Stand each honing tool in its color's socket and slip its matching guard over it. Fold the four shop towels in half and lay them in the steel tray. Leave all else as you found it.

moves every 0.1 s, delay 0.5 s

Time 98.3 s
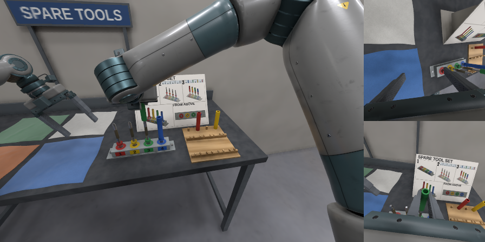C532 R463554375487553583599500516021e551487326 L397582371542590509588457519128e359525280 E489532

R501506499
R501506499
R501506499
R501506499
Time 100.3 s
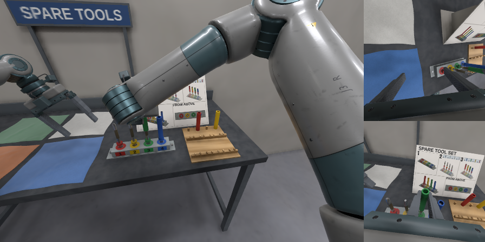C532 R463567375487553584599500516021e548493330 L397582371542590509588457519128e359525280 E489532

R501507499
R502507499
R502507499
R501506499
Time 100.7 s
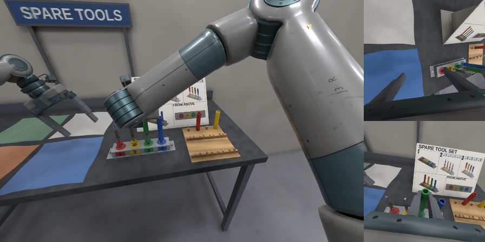C532 R463569375487553584599500516021e547493331 L397582371542590509588457519128e359525280 E489532

R501506499
R501506499
R501507499
R501507499
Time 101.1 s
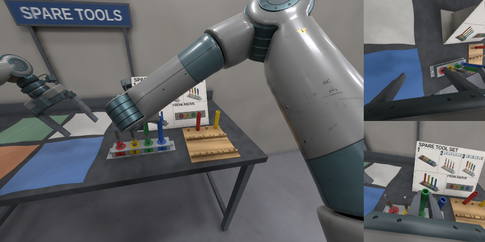C532 R463572375487553584599500516021e546495331 L397582371542590509588457519128e359525280 E489532

R501507499
R501506499
R501506499
R502506499
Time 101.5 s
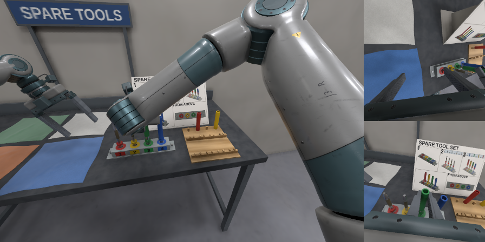C532 R463574375487553584599500516021e545496332 L397582371542590509588457519128e359525280 E489532

R502507499
R502505499
R501503499
hold
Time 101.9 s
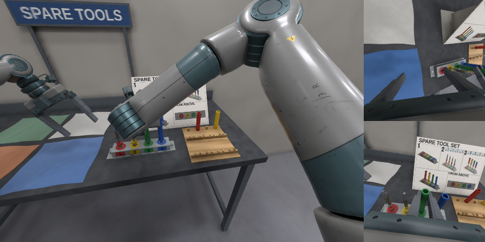C532 R463577375487553584599500516021e544498333 L397582371542590509588457519128e359525280 E489532

hold
R501500500500500501510
R501499500500500501517
hold
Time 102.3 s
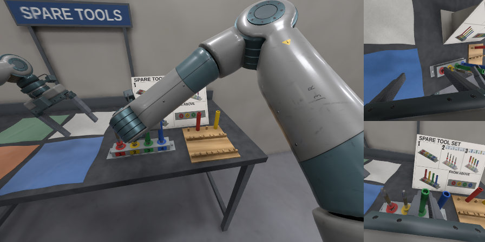C532 R463579375487553584599500516021e544499334 L397582371542590509588457519128e359525280 E489532

hold
hold
hold
hold
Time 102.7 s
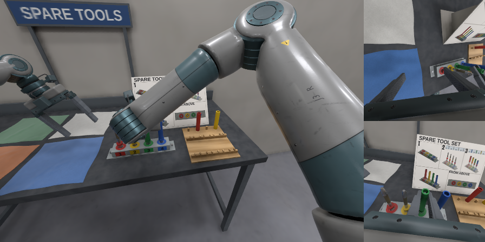C532 R463579375487553584599500516029e543499334 L397582371542590509588457519128e359525280 E489532

R502497496
R502495492
R503491486
R505487481
R509484476
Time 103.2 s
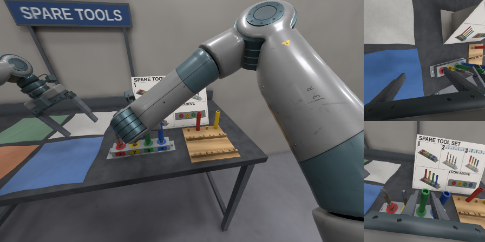C532 R463579375486553584599500516038e544499334 L397582371542590509588457519128e359525280 E489532

R514482473
R522484477e514484490
R531488484
R541494494
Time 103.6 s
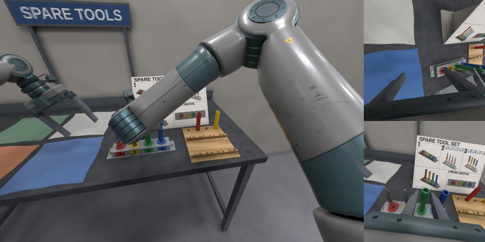C532 R464577372486553584599500516038e544498333 L397582371542590509588457519128e359525280 E489532

R550500502
R556504509
R559505513e559507503
R560506516e562509501
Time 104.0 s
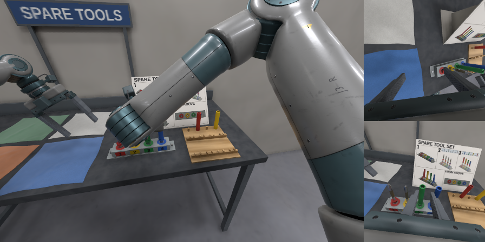C532 R468572365486553584599500516038e546493330 L397582371542590509588457519128e359525280 E489532

R560506518
R559507521
R557507524
R557507527e566521491
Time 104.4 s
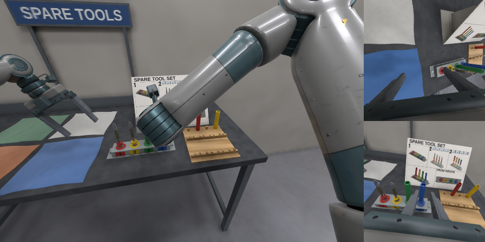C532 R484572366486553584599500516038e560491330 L397582371542590509588457519128e359525280 E489532

R556507528e569530490
R556506528e571538489
R556507528e572548488
R556507529e568549484
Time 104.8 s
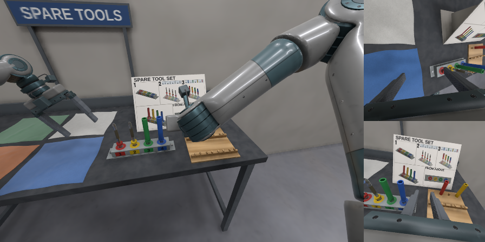C532 R503575372486553584599500516038e582495330 L396582371542590509588457519128e359525280 E489532

R555507529e562546479
R554507529e556546477
R550506528e547542477
R543508527e535533481
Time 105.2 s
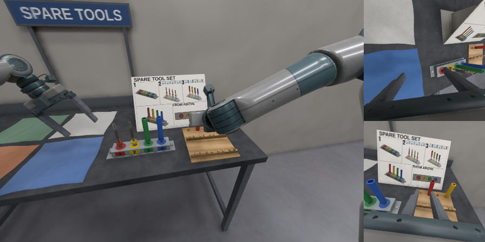C532 R521577382486553584599500516038e605504327 L396582371542590509588457519128e359525280 E489532

R534509526
R523511525
R513512525
R504513524
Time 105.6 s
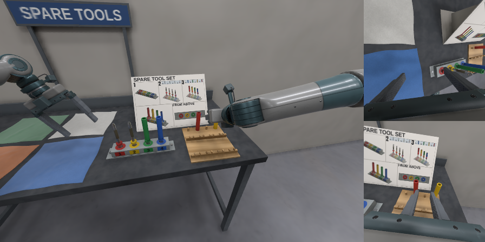C532 R539579392486553583599500516038e627519321 L396582371542591509588457519128e359525280 E489532

R500513523
R497513522
R496513521
R497511519e491512513
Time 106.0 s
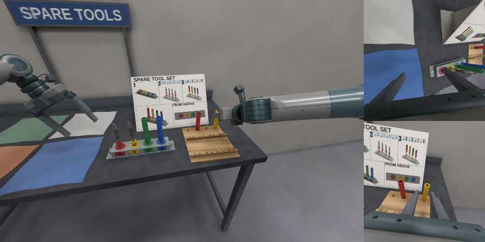C532 R550583401486553584599500516038e637528315 L396582371542591509588458519128e359525280 E489532

R498509516e492514512
R498507511
R499504507
R499502503
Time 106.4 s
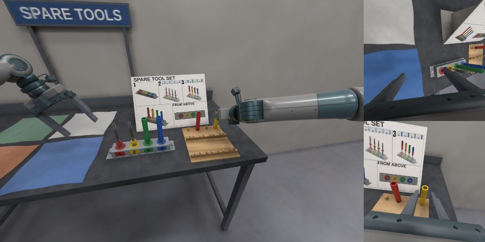C532 R550588409486553584599500516038e635531318 L396582371542591509588458519128e359525280 E489532

hold
hold
hold
R501499499500500500492
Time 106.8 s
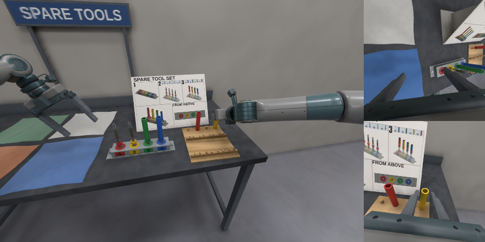C532 R549591414486553584599500516038e633534321 L396582371542591509588458519128e359525280 E489532

hold
hold
R500499499
R500499499500500500492
hold
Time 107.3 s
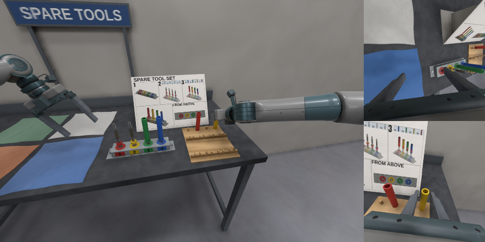C532 R549592415486553584599500516038e632535322 L396582371542591509588458519128e359525280 E489532

R500499499500500500490
R500499499500500500490
R500499499500500500490
hold
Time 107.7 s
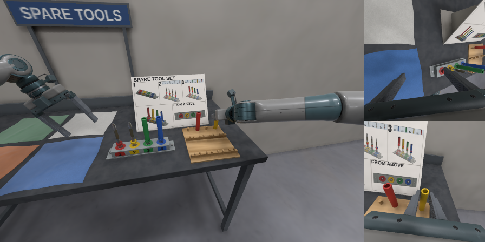C532 R549592415486553584599500516022e633535322 L396582371542591509588458519128e359525280 E489532

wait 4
R500496499
R500493499
R500487499
R500481499
R500472499
R500465498
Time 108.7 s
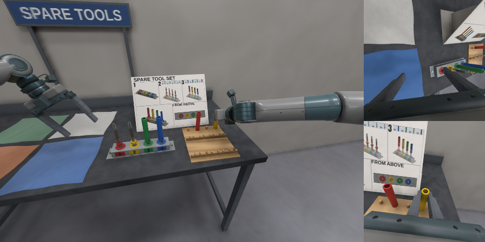C532 R549592415486553583599500516021e632535322 L396582371542591509588458519128e359525280 E489532

R501457497
R500452496e499477492
R498448494e497474492
R493447492e493472494
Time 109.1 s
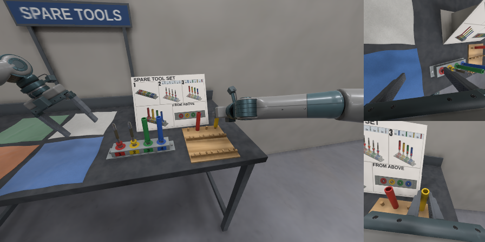C532 R549588415486553583599500516021e633534321 L396582371542591509588458519128e359525280 E489532

R484451488e488473499
R474458485e481473504
R462467480e473472510
R453474477e466472514
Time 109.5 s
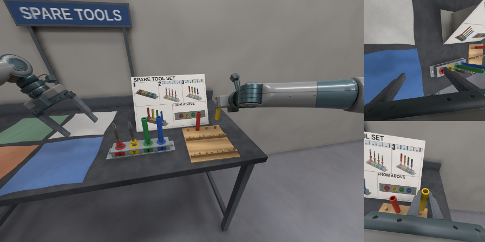C532 R549574415486553583599500516021e633528319 L396582371542591509588458519128e359525280 E489532

R447480475e459472518
R444483474e455472518
R442484474e451472518
R442485473e449473516
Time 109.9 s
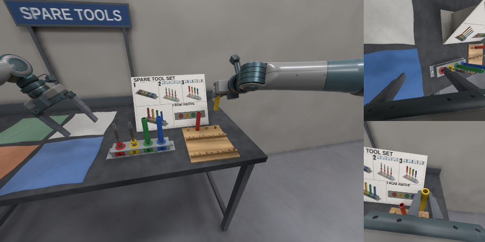C532 R543559411486553583599500516021e630519317 L396582371542591509588458519128e359525280 E489531

R442485473e447473514
R442485473
R443487475
R443489475
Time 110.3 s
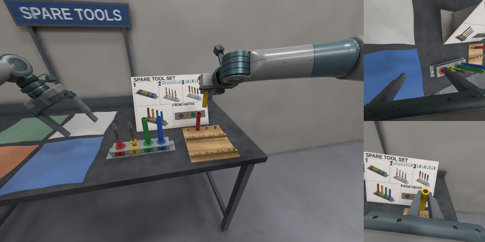C532 R524551402487553584599500516021e615507323 L396582371542591509588458519128e359525280 E489532

R444493476
R444496477e441485506
R445498478
R445499478
